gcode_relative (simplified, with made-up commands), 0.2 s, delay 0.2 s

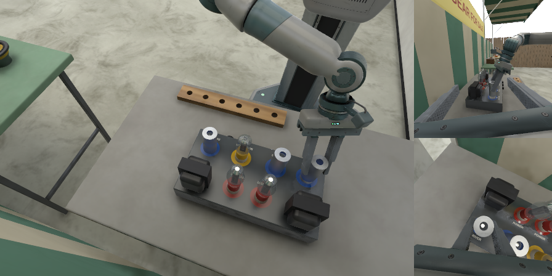R 691 92 125, 37 18 -91, 44 -90 0, 41. L 660 340 253, 32 -94 -7, -94 -33 11, 128. Base. Camera 1045 -39 701, -47 -25 -85, -44 90 -2

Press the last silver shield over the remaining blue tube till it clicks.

T1 G91 G1 X0.2 Y-0.8 Z-0.7 A0.0 B0.0 C0.0 S1.5
